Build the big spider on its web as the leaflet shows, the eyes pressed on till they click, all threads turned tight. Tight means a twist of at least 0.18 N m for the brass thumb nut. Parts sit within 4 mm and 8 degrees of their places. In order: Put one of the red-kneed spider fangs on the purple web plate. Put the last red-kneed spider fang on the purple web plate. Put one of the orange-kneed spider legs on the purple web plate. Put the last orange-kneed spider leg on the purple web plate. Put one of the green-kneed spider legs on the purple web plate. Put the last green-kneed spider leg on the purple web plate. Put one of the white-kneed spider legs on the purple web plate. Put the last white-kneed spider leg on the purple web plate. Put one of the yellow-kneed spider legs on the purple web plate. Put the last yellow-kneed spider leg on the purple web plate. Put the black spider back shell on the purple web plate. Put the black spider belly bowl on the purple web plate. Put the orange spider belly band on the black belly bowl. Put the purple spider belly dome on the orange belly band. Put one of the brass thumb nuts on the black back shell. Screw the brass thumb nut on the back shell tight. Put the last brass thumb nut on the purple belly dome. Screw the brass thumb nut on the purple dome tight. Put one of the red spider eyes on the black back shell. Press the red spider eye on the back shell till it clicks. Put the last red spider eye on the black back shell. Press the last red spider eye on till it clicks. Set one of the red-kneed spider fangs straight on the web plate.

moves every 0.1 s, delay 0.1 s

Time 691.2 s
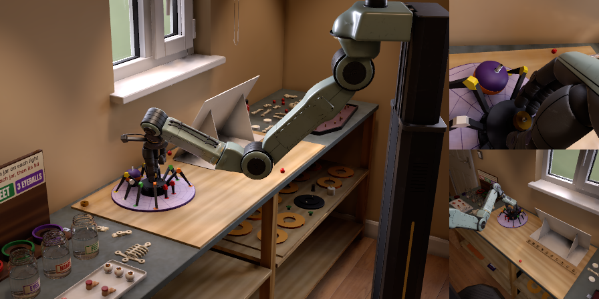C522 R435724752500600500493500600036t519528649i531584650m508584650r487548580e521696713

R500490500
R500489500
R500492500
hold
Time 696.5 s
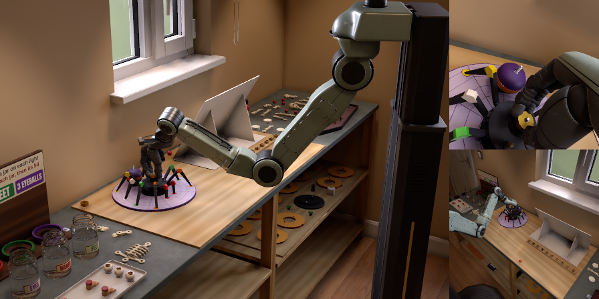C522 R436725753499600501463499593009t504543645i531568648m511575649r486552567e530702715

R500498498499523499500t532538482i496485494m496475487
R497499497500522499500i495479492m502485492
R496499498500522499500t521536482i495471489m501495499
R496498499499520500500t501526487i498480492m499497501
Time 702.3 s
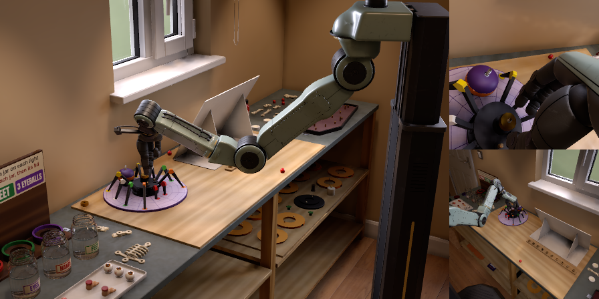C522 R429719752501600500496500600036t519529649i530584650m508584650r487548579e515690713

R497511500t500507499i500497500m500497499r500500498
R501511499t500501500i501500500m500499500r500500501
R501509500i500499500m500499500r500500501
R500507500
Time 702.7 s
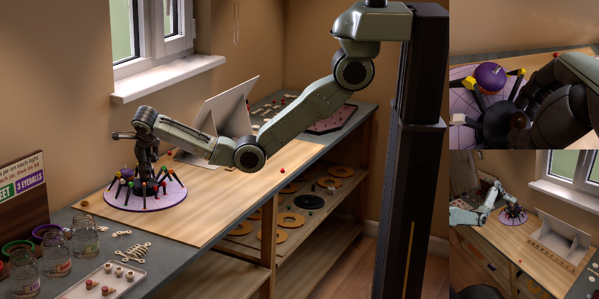C522 R429724752500600500495500600031t519532649i531582650m508582650r487548580e516691713

R500505500
Rt500499500
R500500500
hold
hold
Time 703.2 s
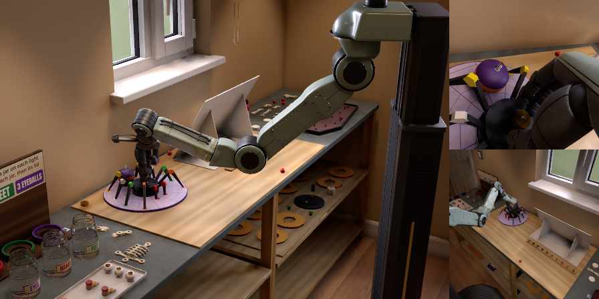C522 R429725752500600500495500600032t519531649i530582650m508582650r487548580e516691713

R500500500500484500500t500501500
R500500500500468500500t501507499i500497499m500497499r500500499
R502500501500462500500t500501500i500499500m500499500r500500499
R501500501500464501500t500504499i500498500m500498500
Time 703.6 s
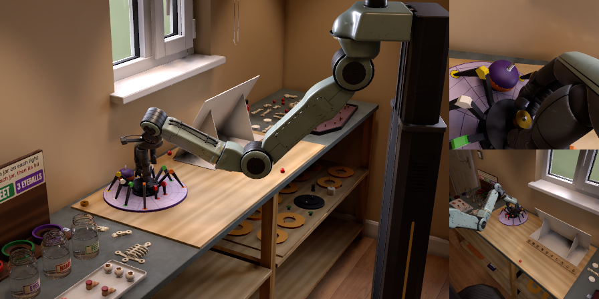C522 R429724752501600500458500591026t520535648i530580649m508580649r487548579e524698715

R500500501500478501500t501516496i499492499m500492498r500500498
R500500500500492500500t500501500i500498500m500498500r500500501
Rt500496501i500497501m500497501r500500501
Rt500504499i500499500m500498500r500500501
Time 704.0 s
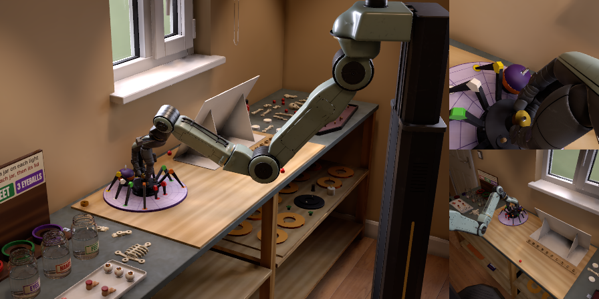C522 R429724752500600500441500581022t520536648i530577650m508577650r487548579e528701717

Rt502522493i499490497m499490496r500501497
Rt504537485i498483493m499483492r500500496
Rt503530488i498487495m499486493
Rt503528489i498487496m499485494r500500497
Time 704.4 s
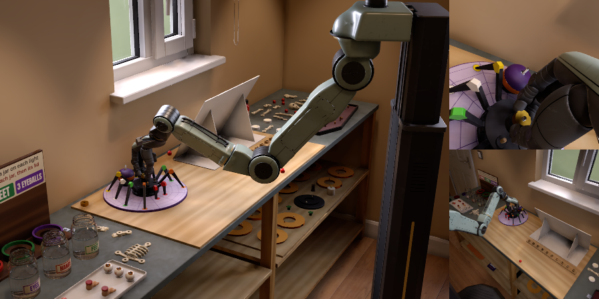C522 R429725752500600500441500581016t520540647i530574649m508576649r487548576e528701716

Rt502529489r500500497
Rt503530488i498486495r500500497
Rt503532487i498485495m500484493r500501497
Rt503533486i498485494m500483492r500501497
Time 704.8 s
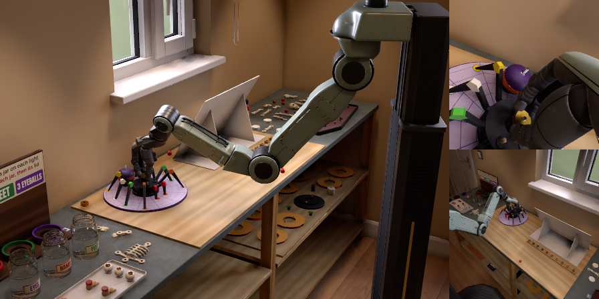C522 R429725752500600500441500581016t520540648i530573649m507575649r487549572e528701716

Rt503534485i498484494r500501497
Rr500501497
Rt503537483i497483493m499481491
R500500500500501500500r500501498
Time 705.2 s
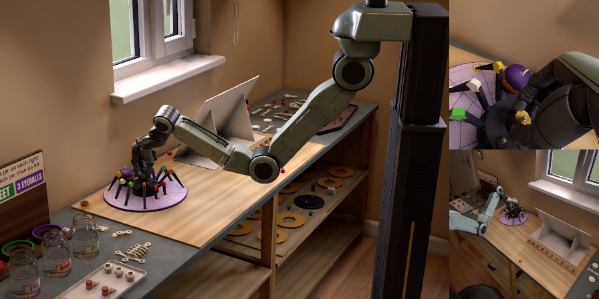C522 R429725752500600500441500581015t520540647i531573649m507575649r486550569e528701716

R500500500500508500500r500501499
R500500500500516500500t504537483
R500500501500520500500
R500500501500520500500
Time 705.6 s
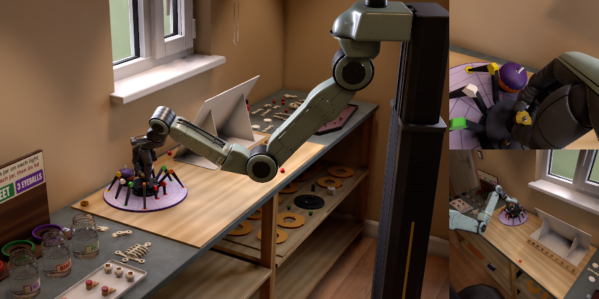C522 R428725751500600500459500591015t517540647i530572649m507576649r486551568e525698715

R501500501500520500500
R501499501500520500500
R501499501500520499500t511537483m500480490
R502499501499521499500
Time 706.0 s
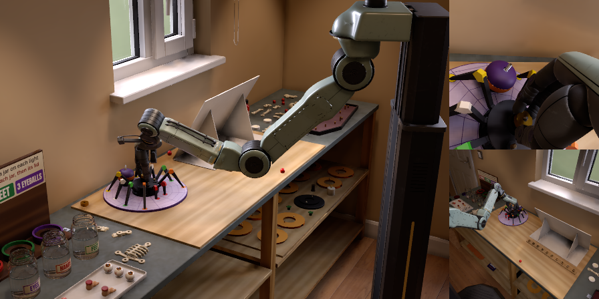C522 R428725751500600501491499600013t511541646i530570648m507577649r486551568e518693713

R503499501499521500500t515536484i497486495m500478490
R503499501500520500500t517536484
R503499500500512499500t520536483
R502499500499505499500
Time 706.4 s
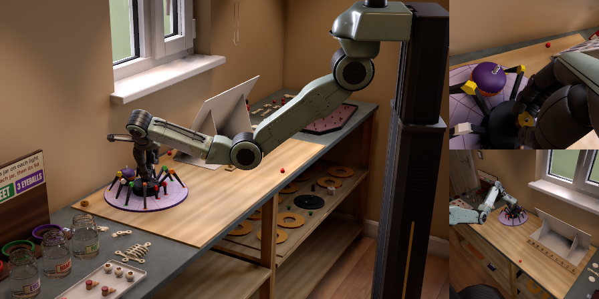C522 R428725752500600501512499599012t508542646i530568648m509577650r486551568e512687713

Rt523537483m498477489
hold
R501499499500501500500t524537483
Rt525538482
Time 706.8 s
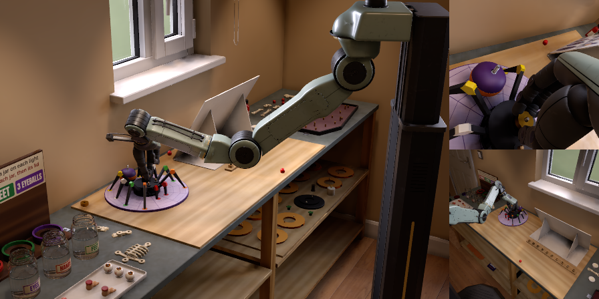C522 R428725752500600501513499599012t508542646i530568648m509577650r486551568e512687713

hold
Rt526538482
hold
Rt527538481m498476488
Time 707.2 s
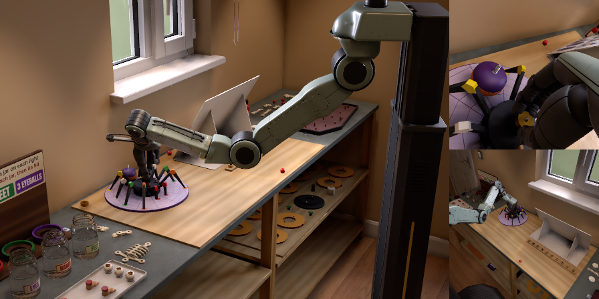C522 R429725752500600501512499599013t509541646i530569648m509577650r486551568e512687713

hold
Rm498478489
R500499500499499500500t525532486i497491496m498481491r500501499
R500499501499495500500t522524491i498494497m498484493
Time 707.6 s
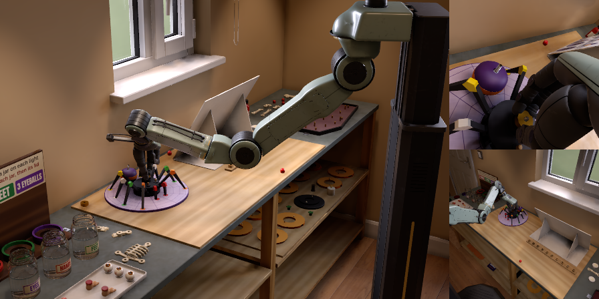C522 R428725751500600500511500599014t512541646i531570648m508578650r486552567e513687713

R500499501500494500500t519518494i498496498m499487494
R501499500500494500500t502509497i499499499m500490496
R502498498500496500500t494495502i500501500m500498499
Rt493491503i501501501m500502501
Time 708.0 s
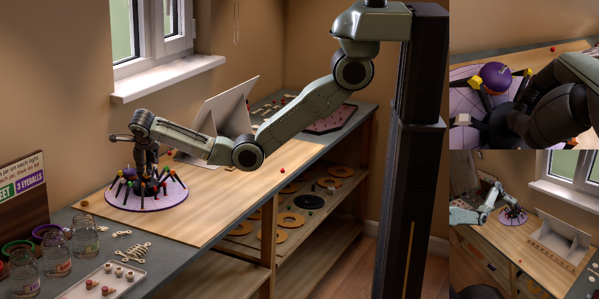C522 R428725752500600500501500600002t533551644i529569648m507576649r486552567e515690713

Ri501501501m500503501
Rt493492502i500501500
Ri500501500m500502500
Rt496496501i500502500m500502500
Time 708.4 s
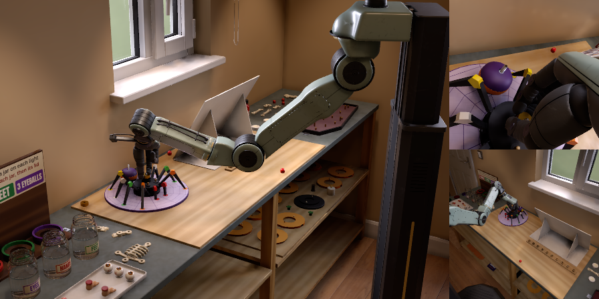C522 R428724752500600500502500600014t527542646i530572648m507579650r486552567e515690713

Rt497492501i500506500m501506500r500499502
Rt494488502i500510501m501505500r500497507
Rt495491501i500511501m501502500r500497508
Rt496496501i500505501r500497508
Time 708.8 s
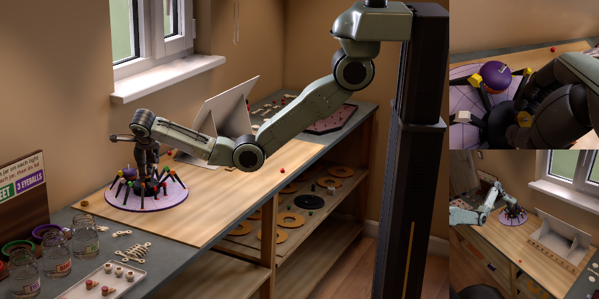C522 R429724752500600500502500600033t521531648i530582649m508584650r487549574e515690713

Ri500500501m500498500r500499506
Rm500498500r500500504
Rt499500500m500498500
Rr500500501
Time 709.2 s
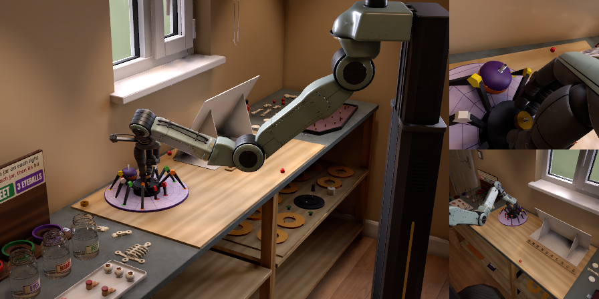C522 R429724752500600500502500600031t520531648i530581650m508582650r487548579e515690713

Rr500500501
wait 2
R500499500
R500496500
R500490500
R499483500t500499500i500501500m500501500
